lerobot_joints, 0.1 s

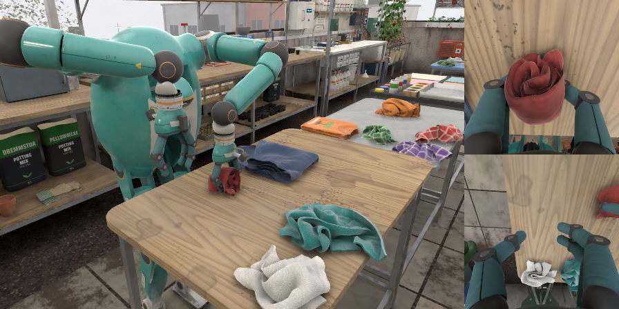R joints 98 70 -87 110 100 -78 -41, 434 -223 975, 0 0 -100, -17 99 0, 49, tips 0 -34 145, 12 33 147, -12 33 146. L joints 95 28 -99 97 -94 64 3, 385 -7 817, 0 1 -100, 5 -100 -1, 22, tips 0 20 145, 12 -19 147, -12 -19 147. Torso joints 483. Base. Camera 1054 -641 1317, -65 65 -39, 71 71 -1
{"right_j1.pos": 97.7, "right_j2.pos": 70.3, "right_j3.pos": -87.1, "right_j4.pos": 109.9, "right_j5.pos": 99.6, "right_j6.pos": -78.1, "right_j7.pos": -41.3, "right_grip.pos": 39, "right_thumb_x.pos": 0.0, "right_thumb_y.pos": -33.8, "right_thumb_z.pos": 145.0, "right_index_x.pos": 11.5, "right_index_y.pos": 32.6, "right_index_z.pos": 146.6, "right_middle_x.pos": -11.5, "right_middle_y.pos": 32.7, "right_middle_z.pos": 146.4, "left_j1.pos": 95.4, "left_j2.pos": 27.8, "left_j3.pos": -99.0, "left_j4.pos": 97.2, "left_j5.pos": -93.6, "left_j6.pos": 64.2, "left_j7.pos": 2.6, "left_grip.pos": 17, "left_thumb_x.pos": 0.0, "left_thumb_y.pos": 19.8, "left_thumb_z.pos": 145.0, "left_index_x.pos": 11.5, "left_index_y.pos": -19.2, "left_index_z.pos": 146.6, "left_middle_x.pos": -11.5, "left_middle_y.pos": -19.5, "left_middle_z.pos": 146.7, "t1.pos": 482.6, "forward.pos": 0.0, "left.pos": 0.0, "turn_left.pos": 0.0}

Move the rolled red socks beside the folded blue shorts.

{"right_j1.pos": 97.7, "right_j2.pos": 70.3, "right_j3.pos": -87.1, "right_j4.pos": 109.9, "right_j5.pos": 99.6, "right_j6.pos": -78.1, "right_j7.pos": -41.3, "right_grip.pos": 40, "right_thumb_x.pos": 0.0, "right_thumb_y.pos": -34.1, "right_thumb_z.pos": 145.0, "right_index_x.pos": 11.5, "right_index_y.pos": 32.3, "right_index_z.pos": 146.6, "right_middle_x.pos": -11.5, "right_middle_y.pos": 32.2, "right_middle_z.pos": 146.5, "left_j1.pos": 95.5, "left_j2.pos": 28.0, "left_j3.pos": -98.9, "left_j4.pos": 97.4, "left_j5.pos": -93.4, "left_j6.pos": 64.3, "left_j7.pos": 2.6, "left_grip.pos": 16, "left_thumb_x.pos": 0.0, "left_thumb_y.pos": 19.2, "left_thumb_z.pos": 145.0, "left_index_x.pos": 11.5, "left_index_y.pos": -18.4, "left_index_z.pos": 146.7, "left_middle_x.pos": -11.5, "left_middle_y.pos": -18.8, "left_middle_z.pos": 146.8, "t1.pos": 482.5, "forward.pos": 0.0, "left.pos": -0.1, "turn_left.pos": 0.0}
